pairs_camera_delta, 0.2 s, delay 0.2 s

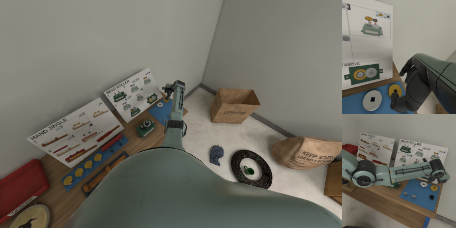R -48 -170 1032, -33 56 76, -9 -82 56, 36, tips 20 19 139, 20 95 143, 7 53 89, -13 48 80. Camera 841, 0 -57 -82

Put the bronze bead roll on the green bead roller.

position x=+5 y=+14 z=+39 rotation rx=-1.0 ry=+2.1 rz=+7.5 grip=-1 thumb thumb_x=+0 thumb_y=-2 thumb_z=+1 index index_x=+0 index_y=+1 index_z=-2 middle middle_x=+0 middle_y=+0 middle_z=-1 ring ring_x=+0 ring_y=+0 ring_z=-1
